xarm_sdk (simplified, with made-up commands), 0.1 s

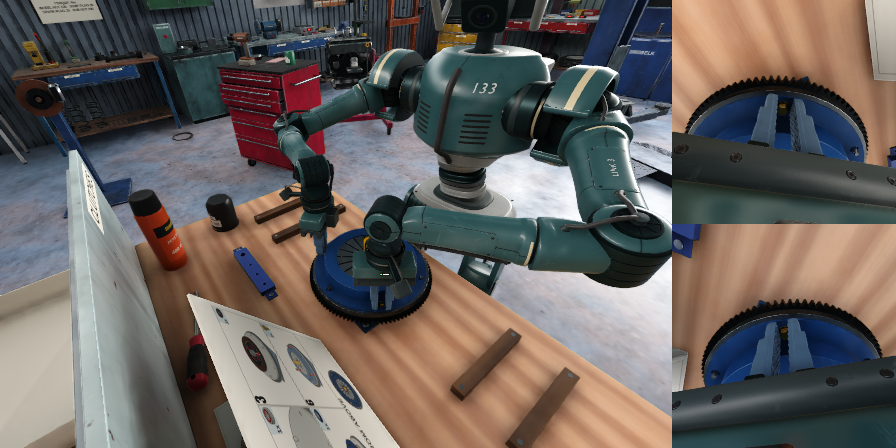R 437 -115 91, -1 0 -100, -86 -52 0, 11. L 460 99 88, 1 0 -100, 71 -70 0, 16. Base. Camera 777 347 593, -52 -61 -60, -74 68 -5
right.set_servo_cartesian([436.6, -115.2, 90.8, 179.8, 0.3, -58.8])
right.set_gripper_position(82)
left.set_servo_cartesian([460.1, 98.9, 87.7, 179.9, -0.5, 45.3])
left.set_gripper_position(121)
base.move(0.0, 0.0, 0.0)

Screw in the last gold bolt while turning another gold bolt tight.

right.set_servo_cartesian([434.5, -115.7, 89.8, 179.3, 0.1, -85.3])
right.set_gripper_position(0)
left.set_servo_cartesian([457.4, 100.6, 86.7, 179.4, -0.3, 72.8])
base.move(0.0, 0.1, 0.0)
